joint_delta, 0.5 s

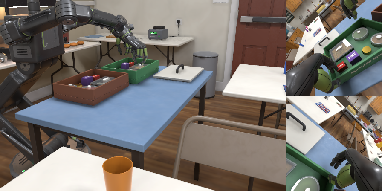R joints 109 5 -113 72 -103 69 -96, 605 7 118, 1 -2 -100, 98 -19 1, 23, tips 15 28 124, 24 65 125, 6 65 125, -10 40 66, -21 39 60. L joints 112 72 -108 127 -111 62 -130, 438 254 113, 1 0 -100, -98 20 -1, 22, tips 15 -28 124, 24 -66 125, 6 -65 125, -10 -40 66, -21 -39 59. Torso joints 318. Base. Camera 960 -1309 417, -23 91 -34, 97 24 -1

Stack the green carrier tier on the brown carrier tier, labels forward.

R500500500500500500500501t500500500i500500500m500500500r500500500l501500499 L500500500500500500500501t500500500i500500500m500500500r500500499l500500500 B501500500
